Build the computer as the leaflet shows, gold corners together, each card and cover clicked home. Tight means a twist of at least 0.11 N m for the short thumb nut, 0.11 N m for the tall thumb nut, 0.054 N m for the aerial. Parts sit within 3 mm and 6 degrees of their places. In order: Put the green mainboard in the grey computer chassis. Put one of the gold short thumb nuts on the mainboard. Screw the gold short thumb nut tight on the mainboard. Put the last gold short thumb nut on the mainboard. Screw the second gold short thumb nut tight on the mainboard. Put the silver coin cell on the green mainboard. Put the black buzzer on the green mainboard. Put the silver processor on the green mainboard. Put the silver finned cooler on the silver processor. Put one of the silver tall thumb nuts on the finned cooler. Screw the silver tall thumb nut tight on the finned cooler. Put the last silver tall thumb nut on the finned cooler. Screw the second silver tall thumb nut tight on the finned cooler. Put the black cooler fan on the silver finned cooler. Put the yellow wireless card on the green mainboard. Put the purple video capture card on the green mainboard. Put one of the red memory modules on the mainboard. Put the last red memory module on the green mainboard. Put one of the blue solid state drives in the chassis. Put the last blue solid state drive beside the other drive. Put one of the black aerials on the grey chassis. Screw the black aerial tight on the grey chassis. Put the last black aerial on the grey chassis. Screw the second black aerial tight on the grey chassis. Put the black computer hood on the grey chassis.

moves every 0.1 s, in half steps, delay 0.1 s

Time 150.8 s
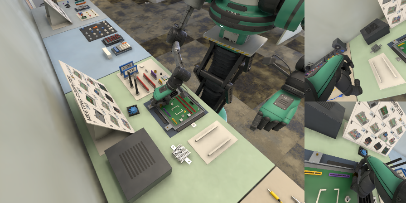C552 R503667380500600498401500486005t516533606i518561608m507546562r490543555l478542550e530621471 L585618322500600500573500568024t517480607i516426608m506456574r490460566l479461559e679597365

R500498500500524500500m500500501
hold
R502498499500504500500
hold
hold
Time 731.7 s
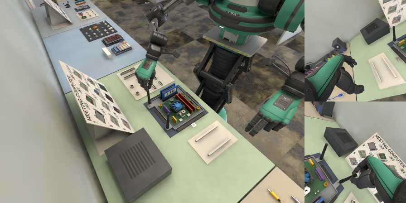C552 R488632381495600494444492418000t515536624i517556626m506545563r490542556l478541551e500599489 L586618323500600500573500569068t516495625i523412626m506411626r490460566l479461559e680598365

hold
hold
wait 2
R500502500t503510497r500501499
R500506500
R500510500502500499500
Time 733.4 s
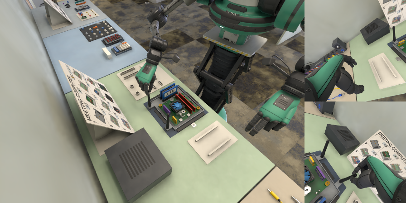C552 R487637381495600494444493418000t516536625i517556626m506545563r490543556l478542551e501601489 L586618323500600500573500569068t515495625i523412626m506411626r490460566l479461559e680598365

hold
hold
R500494500
R500488500
hold
hold
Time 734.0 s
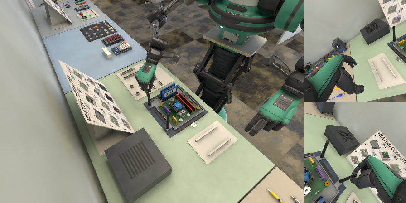C552 R487636381495600494444493418000t516536625i517556626m506545563r490543556l478542551e501601489 L586618323500600500573500569068t516495625i523412626m506411626r490460566l479461559e680598365

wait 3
R500502500502500499500
R500506500504500500500
R500508500504500500500
R502510499
R500510500
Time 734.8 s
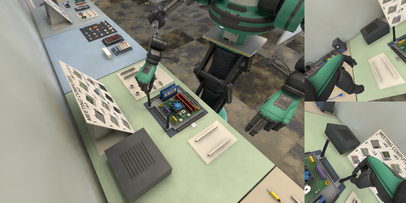C552 R487637381495600497444495417000t516536625i517556626m506545563r490543556l478542551e501601488 L586618323500600500573500569068t515495625i523412626m506411626r490460566l479461559e680598365

R500500500
hold
R500494500
hold
hold
Rt500510497
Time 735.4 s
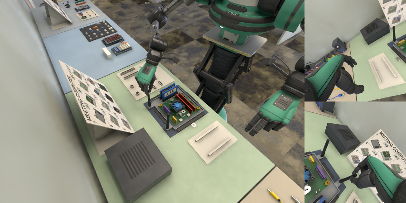C552 R487637381495600497444495417000t516536625i517556626m506545563r490543556l478542551e501601488 L586618323500600500573500569068t516495625i523412626m506411626r490460566l479461559e680598365

hold
R500496500
R500488500
R500486500
hold
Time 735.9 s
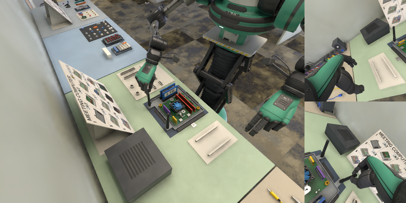C552 R487636381495600497444495418000t515536625i517556626m506545563r490543556l478542551e501600488 L586618323500600500573500569068t515495625i523412626m506411626r490460566l479461559e680598365

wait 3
R500500500
R500504500
R500510500
R500512500
R500512500
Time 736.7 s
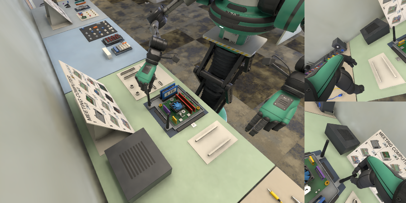C552 R487637381495600497444495417000t515536625i517556626m506545563r490543556l478542551e501600488 L586618323500600500573500569068t515495625i523412626m506411626r490460566l479461559e680598365

R500512500
R500498500
R501498502
R498500501
hold
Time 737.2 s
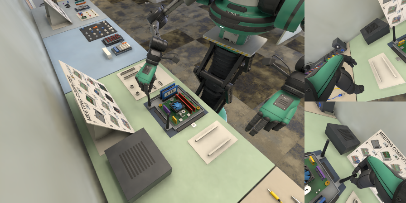C552 R488637380495600497444495417000t515536624i517556626m506545563r490543556l478542551e501601487 L586618323500600500573500569068t516495625i523412626m506411626r490460566l479461559e680598365

hold
Rt502511497
hold
hold
R500500500
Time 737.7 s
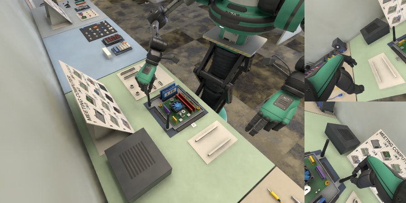C552 R487637381495600497444495417000t516536625i517556626m506545563r490543556l478542551e501601487 L586618323500600500573500569068t516495625i523412626m506411626r490460566l479461559e680598365

hold
R500502500
R498502501
R497502499
R498502496
hold
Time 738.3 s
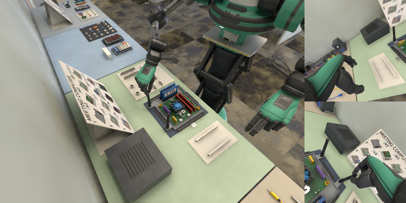C552 R487638380495600497444495418000t516536625i517556626m506545563r490543556l478542551e501601488 L586618323500600500573500569068t515495625i523412626m506411626r490460566l479461559e680598365

R504500498
R504500500
R505502502
R504502505
R502500505
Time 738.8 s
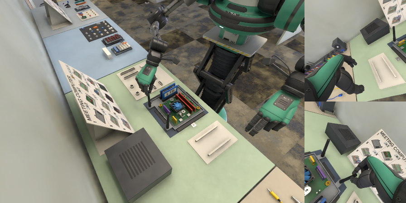C552 R488638380495600497444495417000t516536625i517556626m506545563r490543556l478542551e502601487 L586618323500600500573500569068t516495625i523412626m506411626r490460566l479461559e680598365

R500500504
R497500503
R495502504
R495502502
R494502501
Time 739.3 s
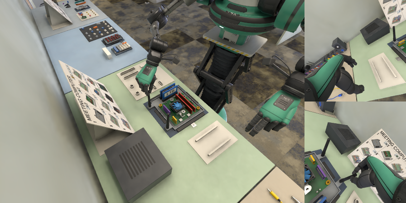C552 R488639381495600497444495417000t516537625i517557626m506545563r490543556l478542551e502601488 L586618323500600500573500569068t515495625i523412626m506411626r490460566l479461559e680598365

R493504499
R496504500
R497502499
R498502501
R498502501
hold
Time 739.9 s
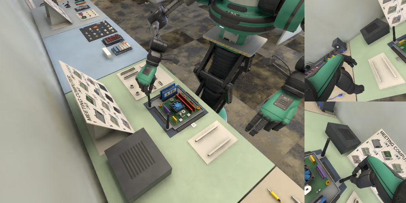C552 R488639381496600497444495417000t516536625i517556626m506545563r490543556l478542551e502601488 L586618323500600500573500569068t516495625i523412626m506411626r490460566l479461559e680598365

hold
Rt501506498i501494498m500500501r500500501l500500501
Rt500496500i500504500m500500502r500499502
Rt499495500i501505500m500500503l500499502
Rt496497500i504503500r500499502l501499502
Rt492501500i508500500m500500502r500500502l501499502
Rt490504500i509496500m500500502r500500502
Rt493506500i506495500l500500501
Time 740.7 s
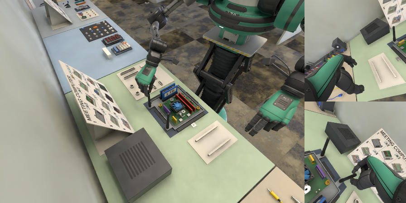C552 R487639381495600497444495418005t512532625i522560626m506545566r490541559l478540553e502601488 L585618323500600500573500569068t516495625i523412626m506411626r490460566l479461559e680598365

Rt499507499i500493499m500500502r500500501l500500501
Rt506510499i496490498r500500501
Rt509511499i494489497l501500501
Rt510507499i496493498r500500501
hold
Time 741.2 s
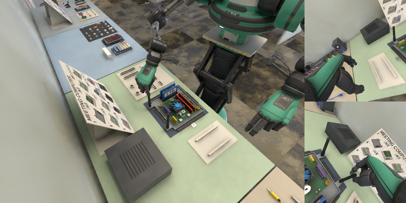C552 R487639381495600497444495417000t508540625i524552626m506545569r490541560l478540555e502601488 L585618323500600500573500569068t516495625i523412626m506411626r490460566l479461559e680598365

Rt510507498i497493497m500500501
hold
Rt510509497i496492496l500500501
Rt510510497i497491496
Rt510511496i497490496
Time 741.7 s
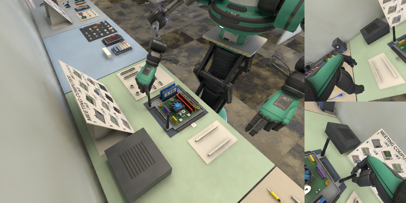C552 R487639381495600497444495417000t510538625i521554626m506545569r490541561l479540555e502601488 L586618323500600500573500569068t515495625i523412626m506411626r490460566l479461559e680598365

hold
Rt508512496
Rt504500500i499501500
Rt504497500i499504500
Rt503496500i499505500
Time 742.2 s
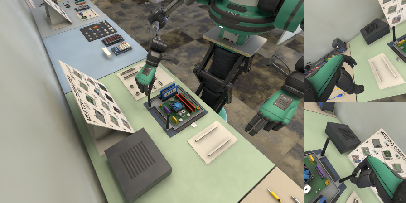C552 R487639381495600497444495417000t515535625i516556626m506545569r490541561l478540556e502601488 L585618323500600500573500569068t515495625i523412626m506411626r490460566l479461559e680598365

Rt499497499i502503499
Rt493499500i507501500
R500500500t489503500i510497500
Rt489505500i509495500
Rt496507499i504494499
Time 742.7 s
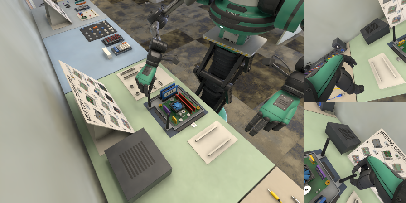C552 R487639381495600497444495417005t511532625i523560626m506545570r490541561l478540556e502601488 L586618323500600500573500569068t515495625i523412626m506411626r490460566l479461559e680598365

Rt503509499i498492498
Rt509511498i495489497r500500501
Rt510507499
Ri497493498
Rt509507499i496493498
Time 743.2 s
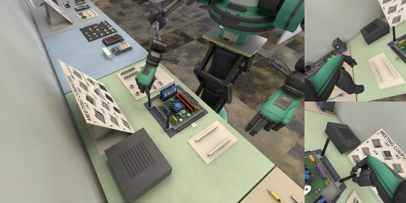C552 R487639381495600497444495417000t508539625i524552625m506545570r490541562l479540556e502601488 L586618323500600500573500569068t516495625i523412626m506411626r490460566l479461559e680598365

Rt509508498i496493497
Rt510509497i496492496
hold
Rt510511496i498491496
Rt509512496i498490496
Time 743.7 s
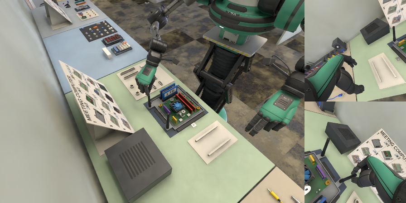C552 R487639381495600497444495417000t511536625i520555626m506545570r490541562l479540556e502601488 L586618323500600500573500569068t515495625i523412626m506411626r490460566l479461559e680598365

hold
Rt505500500i498501500
Rt504498500i499503500
Rt503496500i499505500
Rt501497500i500503500
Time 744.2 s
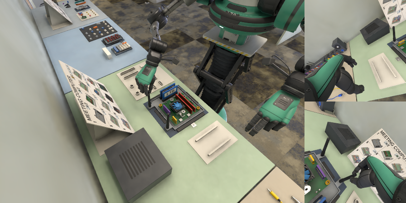C552 R487639381495600497444495417002t516534625i516558626m506545570r490541562l479540556e502601488 L586618323500600500573500569068t515495625i523412626m506411626r490460566l479461559e680598365

Rt495499500i505502500
Rt490502500i509498500
Rt488505500i510496500
Rt493506499i506494499
Rt500508499i500493499
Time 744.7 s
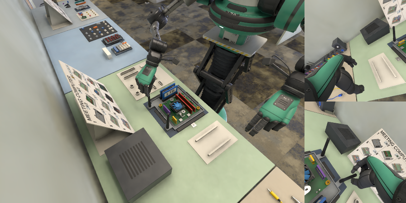C552 R487639381495600497444495417003t509533625i525559626m506545570r490541562l479540556e502601488 L586618323500600500573500569068t516495625i523412626m506411626r490460566l479461559e680598365

Rt507510498i496490497
Rt509511498i495489497
Rt510507499i496493498
hold
Rt510507498
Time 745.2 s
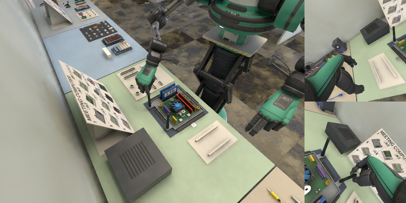C552 R487639381495600497444495417000t508539625i524552626m506545570r490541562l479540556e502601488 L586618323500600500573500569068t516495625i523412626m506411626r490460566l479461559e680598365

Rt510508497i497492496
Rt510510497i497492496
Ri496491496
Rt509511496
Rt509512496
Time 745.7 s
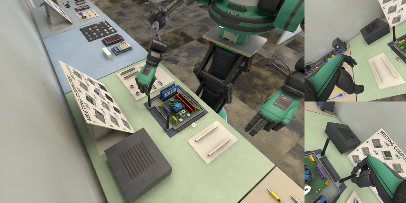C552 R487639381495600497444495417000t511537625i520555626m506545570r490541562l479540556e502601488 L585618323500600500573500569068t516495625i523412626m506411626r490460566l479461559e680598365

Ri500489496
Rt504500500i498502500
Rt503497500i498505500
Rt503496500
Rt498497500i503503500
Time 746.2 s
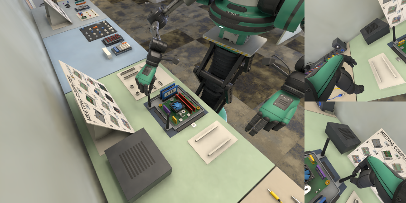C552 R487639381495600497444495417002t516534625i516558626m506545570r490541562l479540556e502601488 L585618323500600500573500569068t516495625i523412626m506411626r490460566l479461559e680598365

Rt492500500i508500500
Rt489504500i511497500
Rt490506500i509495500
Rt497507499i503493499
Rt505509499i497491498
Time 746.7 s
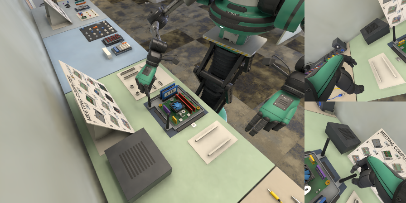C552 R487639381495600497444495417001t507535625i527558626m506545570r490541562l479540556e502601488 L586618323500600500573500569068t516495625i523412626m506411626r490460566l479461559e680598365

Rt509511498i494489497
Rt510507499i495493498
hold
Rt510507498
Ri497493497
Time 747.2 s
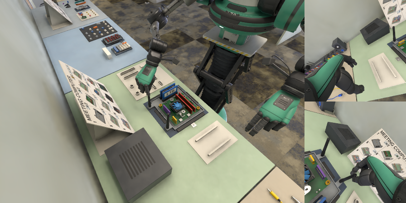C552 R487639381495600497444495417000t509539625i523553626m506545570r490541562l479540556e502601488 L586618323500600500573500569068t516495625i523412626m506411626r490460566l479461559e680598365

Rt510509497i497492496
Ri497491496
Rt510511496i497491496
R500500500
Rt508513496i499489496
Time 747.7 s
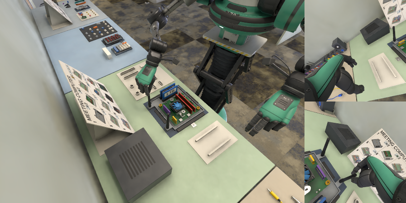C552 R487639381495600497444495417000t512536625i519555626m506545570r490541562l479540556e502601488 L586618323500600500573500569068t516495625i523412626m506411626r490460566l479461559e680598365

Rt504501500i498501500
Rt504498500i499503500
Rt503496500i499505500
Rt500497499i501503499
Rt494499500i505502500
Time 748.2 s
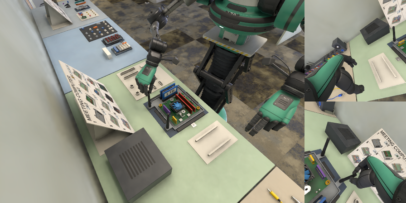C552 R487639381495600497444495417003t518533625i516559626m506545570r490541562l479540556e502601488 L586618323500600500573500569068t516495625i523412626m506411626r490460566l479461559e680598365

Rt490503500i510498500
Rt489505500i510496500
Rt494506500i505494500
Rt501508499i499492499
Rt508511498i495489497
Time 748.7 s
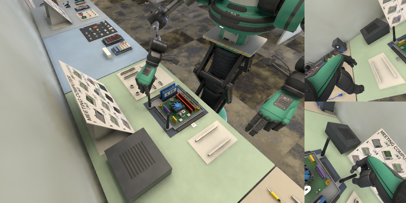C552 R487639381495600497444495417000t506536625i527557626m506545570r490541562l479540556e502602488 L586618323500600500573500569068t516495625i523412626m506411626r490460566l479461559e680598365

Rt509511498i495489497
Rt510506499i497493498
Ri497493497
Rt510507498
Rt510509497i496493496
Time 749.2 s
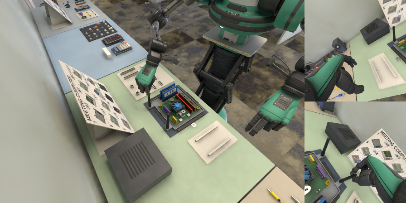C552 R487639381495600497444495417000t509538625i523553626m506545570r490541562l479540556e502601488 L586618323500600500573500569068t516495625i523412626m506411626r490460566l479461559e680598365

Ri496492496
Rt510510496
Ri498490496
Rt509512496
hold
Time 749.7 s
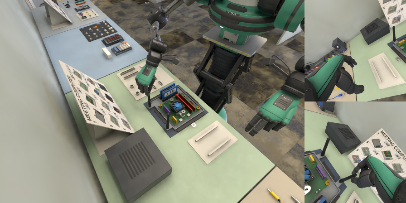C552 R487639381495600497444495417000t513536625i518555626m506545570r490541562l479540556e502602488 L586618323500600500573500569068t516495625i523412626m506411626r490460566l479461559e680598365

Rt504499500i498502500
Rt504496500i499505500
Rt502496500
Rt497498500i504503500
Rt490501500i508500500
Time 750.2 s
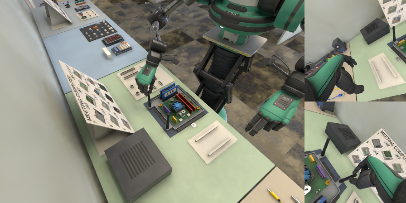C552 R487639381495600497444495417005t518532625i516559625m506545570r490541562l479540556e502602488 L586618323500600500573500569068t516495625i523412626m506411626r490460566l479461559e680598365

Rt488505500i510496500
Rt492506500i508495500
Rt499508499i502493499
Rt506510499i497490498
Rt509511498i494489497
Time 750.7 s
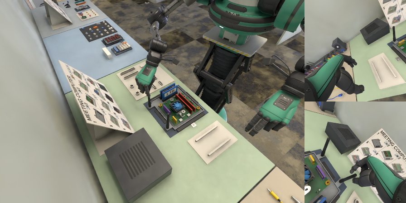C552 R487639381495600497444495417000t506537625i527555626m506545570r490541562l479540556e502601488 L586618323500600500573500569068t516495625i523412626m506411626r490460566l479461559e680598365

Rt510507499i496493498
hold
Rt510507498i497493497
Rt510508497
Rt510509497i496492496
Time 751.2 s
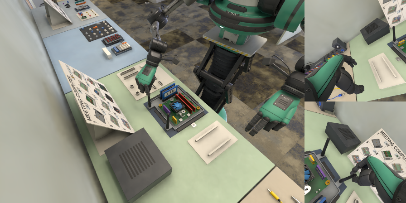C552 R487639381495600497444495417000t509538625i523553626m506545570r490541562l479540556e502601488 L586618323500600500573500569068t515495625i523412626m506411626r490460566l479461559e680598365

Rt510510496i496491496
hold
Rt509512496i498490496
hold
Rt504501500i499501500
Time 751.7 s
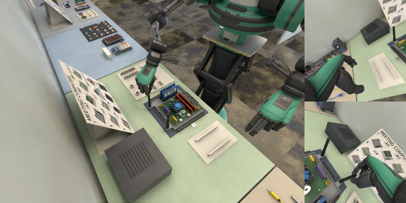C552 R487639381495600497444495417000t514535625i518555626m506545570r490541562l479540556e502601488 L586618323500600500573500569068t515495625i523412626m506411626r490460566l479461559e680598365

Rt503498500i499504500
Rt502497500i499505500
Rt499497500i502503500
Rt493499500i506501500
Rt489503500i510497500
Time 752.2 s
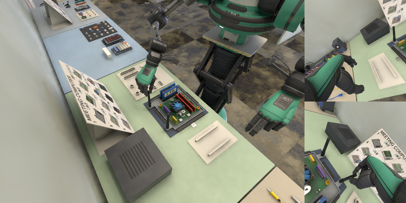C552 R487639381495600497444495417005t517532625i516560626m506545570r490541562l479540556e502601488 L586618323500600500573500569068t515495625i523412626m506411626r490460566l479461559e680598365

Rt490506500i510495500
Rt496507499i505494499
R500500500t503509499i498492498
Rt508511498i494489497
Rt510507499i495492498
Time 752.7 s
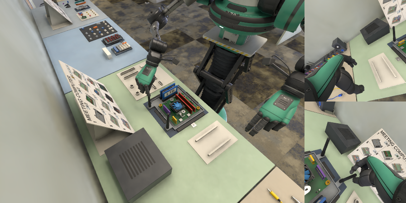C552 R487639381495600497444495417000t507538625i526553625m506545570r490541562l479540556e502602488 L586618323500600500573500569068t516495625i523412626m506411626r490460566l479461559e680598365

Rt510507499
Rt510507498
Ri497493497
Rt510509497i496492496
Rt510510497
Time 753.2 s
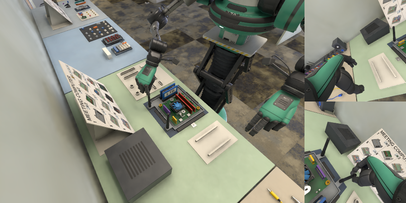C552 R487639381495600497444495417000t509538625i523553626m506545570r490541562l479540556e502601488 L586618323500600500573500569068t515495625i523412626m506411626r490460566l479461559e680598365

Rt510511496i497491496
Rt510512496i498490496
hold
Rt505501500i498501500
Rt504499500i499503500
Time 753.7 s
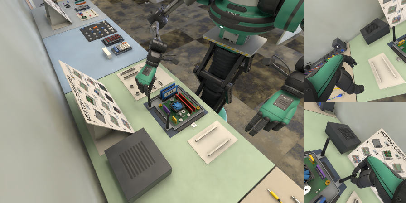C552 R487639381495600497444495417000t514535625i517555626m506545570r490541562l479540556e502602488 L585618323500600500573500569068t515495625i523412626m506411626r490460566l479461559e680598365

Rt503496500i499505500
Rt501497500i500504500
Rt495499499i504502500
Rt490502499i509499500
Rt489505500i511496500
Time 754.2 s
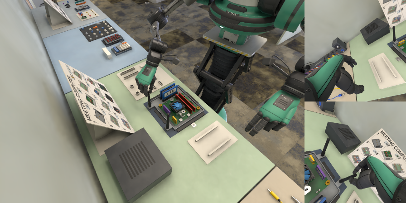C552 R487639380495600497444495417006t516532625i517561626m506545570r490541562l479540556e502602488 L586618323500600500573500569068t516495625i523412626m506411626r490460566l479461559e680598365

Rt493506500i507494500
Rt501508500i501492499
Rt507510498i496489497
Rt509511498i494489496
Rt510507499i496493498
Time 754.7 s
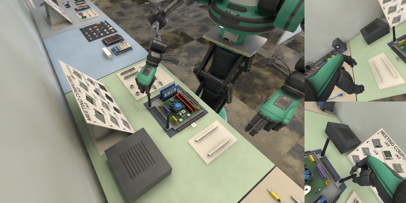C552 R487639381495600497444495418000t508539625i526552625m506545570r490541562l479540556e502602488 L586618323500600500573500569068t515495625i523412626m506411626r490460566l479461559e680598365

hold
Rt510507498i497493497
Rt510509497
Ri496492496
Rt510511496
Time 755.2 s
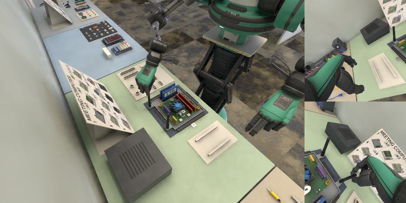C552 R487639381495600497444495417000t510537625i522554626m506545570r490541562l479540556e502602488 L586618323500600500573500569068t515495625i523412626m506411626r490460566l479461559e680598365

Ri497490496
hold
hold
Rt504500500i498502500
Rt504497500i499505500
